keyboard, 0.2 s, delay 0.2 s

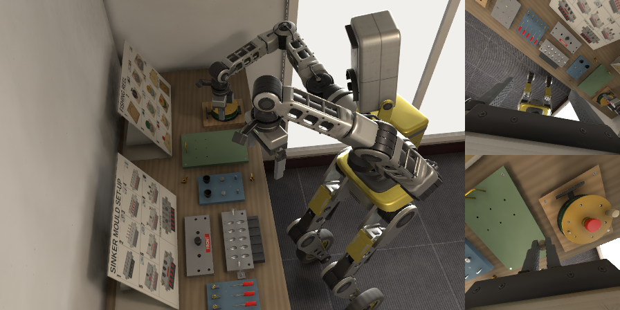R -80 1250 1286, 0 100 -1, 16 1 99, 13. L 52 863 735, 0 100 0, -50 0 86, 110. Base. Camera 2166, -2 76 65, 100 3 0

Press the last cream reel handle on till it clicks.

R> d2 f9 w14 x13
